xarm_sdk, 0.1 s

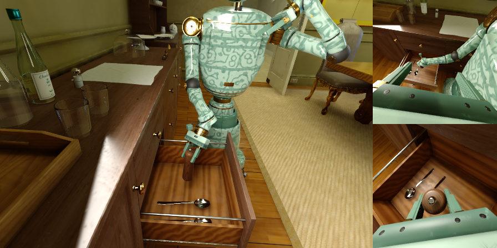R 567 -219 238, 48 -39 -78, -63 -78 0, 47. L 331 83 778, 15 -77 -62, -99 -7 -15, 110. Camera 1293 -225 833, -87 -1 -49, -4 100 4
right.set_servo_cartesian([566.7, -219.1, 238.3, -179.8, -38.4, -39.3])
right.set_gripper_position(360)
left.set_servo_cartesian([331.2, 83.3, 777.5, -166.4, -50.0, -96.7])
left.set_gripper_position(850)

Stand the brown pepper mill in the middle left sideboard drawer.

right.set_servo_cartesian([537.0, -249.5, 202.8, -179.8, -38.4, -41.8])
right.set_gripper_position(283)
left.set_servo_cartesian([331.2, 83.6, 777.5, -166.3, -50.0, -96.7])
